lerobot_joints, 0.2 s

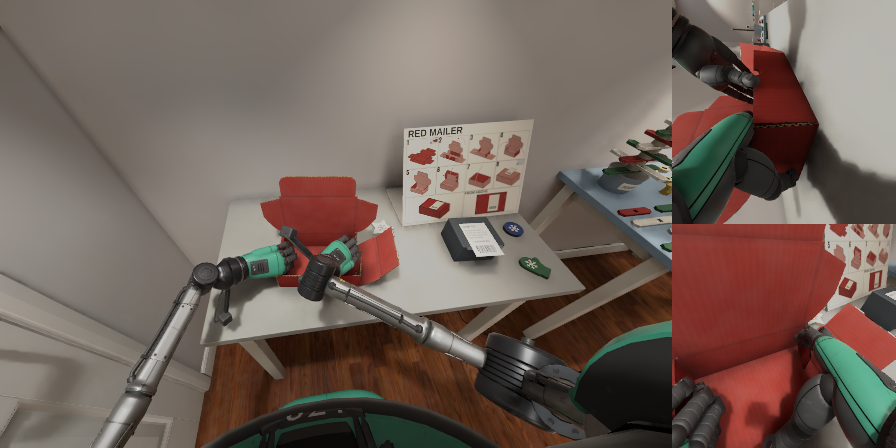R joints 20 16 -56 101 -20 -88 117, 456 -33 55, 36 27 -89, 60 -80 0, 96, tips 14 -36 106, 21 130 107, 3 130 108, -11 131 104, -31 125 83. L joints 5 17 -15 89 73 -48 -124, 494 82 28, 73 -21 -65, 16 98 -14, 18, tips 15 -30 124, 21 -64 125, 4 -64 125, -13 -64 122, -28 -66 109. Torso joints 332. Base. Head -8 46. Camera 96 -12 607, 66 -10 -75, -14 -99 1
{"right_j1.pos": 20.3, "right_j2.pos": 16.3, "right_j3.pos": -55.9, "right_j4.pos": 101.3, "right_j5.pos": -19.7, "right_j6.pos": -88.1, "right_j7.pos": 116.9, "right_grip.pos": 100, "right_thumb_x.pos": 14.2, "right_thumb_y.pos": -36.5, "right_thumb_z.pos": 106.0, "right_index_x.pos": 20.7, "right_index_y.pos": 129.6, "right_index_z.pos": 107.0, "right_middle_x.pos": 3.2, "right_middle_y.pos": 130.0, "right_middle_z.pos": 108.2, "right_ring_x.pos": -10.8, "right_ring_y.pos": 131.1, "right_ring_z.pos": 103.7, "right_little_x.pos": -30.7, "right_little_y.pos": 125.1, "right_little_z.pos": 83.2, "left_j1.pos": 4.9, "left_j2.pos": 16.6, "left_j3.pos": -15.0, "left_j4.pos": 89.3, "left_j5.pos": 73.3, "left_j6.pos": -47.7, "left_j7.pos": -123.9, "left_grip.pos": 19, "left_thumb_x.pos": 15.0, "left_thumb_y.pos": -30.2, "left_thumb_z.pos": 124.0, "left_index_x.pos": 21.0, "left_index_y.pos": -63.5, "left_index_z.pos": 125.3, "left_middle_x.pos": 3.9, "left_middle_y.pos": -63.6, "left_middle_z.pos": 125.3, "left_ring_x.pos": -12.5, "left_ring_y.pos": -64.4, "left_ring_z.pos": 121.7, "left_little_x.pos": -27.6, "left_little_y.pos": -65.9, "left_little_z.pos": 109.3, "t1.pos": 331.8, "forward.pos": 0.0, "left.pos": 0.0, "turn_left.pos": 0.0, "pan.pos": -8.0, "tilt.pos": 46.0}

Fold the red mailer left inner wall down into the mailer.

{"right_j1.pos": 20.8, "right_j2.pos": 15.0, "right_j3.pos": -55.1, "right_j4.pos": 99.4, "right_j5.pos": -19.2, "right_j6.pos": -88.4, "right_j7.pos": 117.5, "right_grip.pos": 100, "right_thumb_x.pos": 16.2, "right_thumb_y.pos": -36.5, "right_thumb_z.pos": 106.0, "right_index_x.pos": 20.6, "right_index_y.pos": 130.1, "right_index_z.pos": 106.1, "right_middle_x.pos": -8.8, "right_middle_y.pos": 131.1, "right_middle_z.pos": 107.3, "right_ring_x.pos": -2.8, "right_ring_y.pos": 127.1, "right_ring_z.pos": 105.7, "right_little_x.pos": -29.8, "right_little_y.pos": 125.3, "right_little_z.pos": 83.0, "left_j1.pos": 4.5, "left_j2.pos": 15.9, "left_j3.pos": -14.7, "left_j4.pos": 87.6, "left_j5.pos": 75.4, "left_j6.pos": -46.5, "left_j7.pos": -129.1, "left_grip.pos": 19, "left_thumb_x.pos": 15.1, "left_thumb_y.pos": -30.0, "left_thumb_z.pos": 124.1, "left_index_x.pos": 21.0, "left_index_y.pos": -63.6, "left_index_z.pos": 125.3, "left_middle_x.pos": 3.9, "left_middle_y.pos": -63.8, "left_middle_z.pos": 125.3, "left_ring_x.pos": -12.5, "left_ring_y.pos": -64.2, "left_ring_z.pos": 121.7, "left_little_x.pos": -27.3, "left_little_y.pos": -66.1, "left_little_z.pos": 109.0, "t1.pos": 331.2, "forward.pos": 0.0, "left.pos": 0.1, "turn_left.pos": 0.0, "pan.pos": -8.0, "tilt.pos": 46.0}
